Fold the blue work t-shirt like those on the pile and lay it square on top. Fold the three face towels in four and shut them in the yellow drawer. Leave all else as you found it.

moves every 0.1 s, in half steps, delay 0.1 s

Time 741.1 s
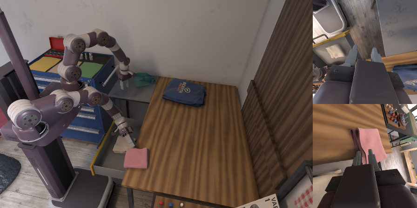C540 R473758453551556435481434427022e417668465 L446728575496600496566506575043e418617544

R492498476 B500511500
R493498473 L498496497 B500512500
R494498472 B500513500
R493498470 B500514500
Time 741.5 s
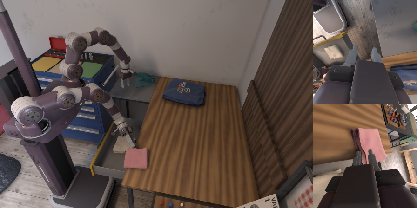C540 R473758453551556435481434427022e419665469 L447728580496600496566506575043e419617549

R494498472 B500515500
R492498469500500500500 B500515500
R492496469 B500515500
R492498466 B500516500
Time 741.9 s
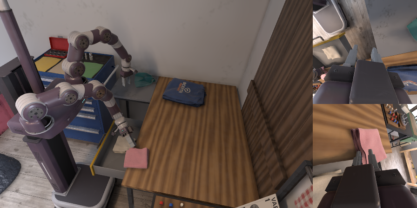C540 R473758453551556435481434427022e423662473 L448728586496600496566506575043e420617556

R492498466 B500516500
R491498467 B499516500
R491498467 B499517500
R494498468 B500517500
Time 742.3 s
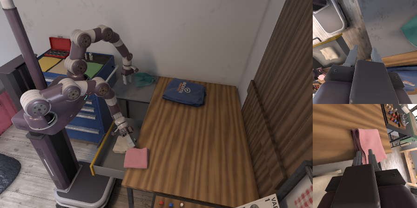C540 R473758453551557435481434427022e426660477 L449728593496600496566506575043e422617563

R491498464 B500517500
R492498466 B500516500
R492498466 B500516499
R491498464 B500517499
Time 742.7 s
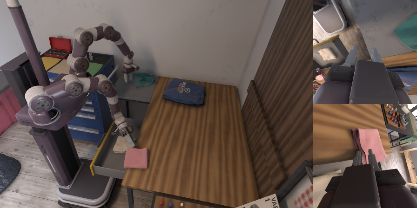C540 R473758453551556435481434427022e430659481 L450728601496600496566506575043e423617570

R492498466 B500517500
R492498469 B500516500
R491498467 B499516500
R492498466 B499516500
